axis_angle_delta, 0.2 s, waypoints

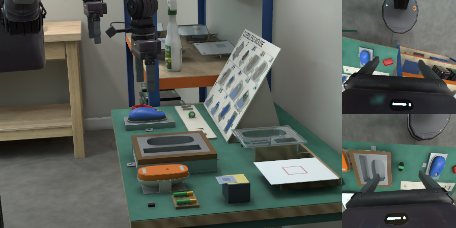R 372 -427 188, 0 1 -100, 0 100 1, 110. L 305 0 259, 0 1 -100, 0 100 1, 110. Base. Camera 20 -1910 535, 26 92 -28, 96 -28 -3

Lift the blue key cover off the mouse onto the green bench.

right position: 0.2 0.8 0.3; rotation: -0.98 0.21 0.04 0.5
left position: 0.2 0.8 -0.1; rotation: -0.98 0.11 0.13 0.5
base: 1.4 4.3 0.1
